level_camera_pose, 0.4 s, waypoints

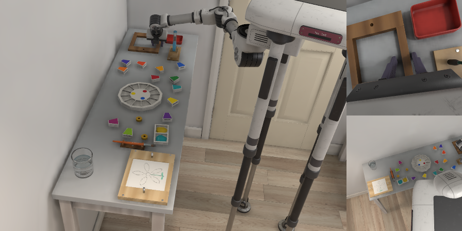R -31 1082 1998, 5 85 53, 100 0 -9, 40. Base. Camera 1099, 3 63 78, 100 -5 0
R492771750505585553600500491040 B500500500

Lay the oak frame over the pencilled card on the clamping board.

R492771749505585553600500491000
